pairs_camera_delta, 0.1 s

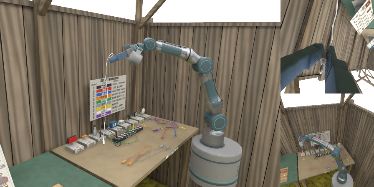R -173 -199 1276, -92 39 -3, 13 23 -96, 10. Base. Camera 1619, 5 -97 -23

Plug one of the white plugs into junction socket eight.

position x=+19 y=+45 z=+8 rotation rx=-0.8 ry=+2.4 rz=-1.7 grip=-4 | base forward=+0 left=+0 turn_left=+0.0
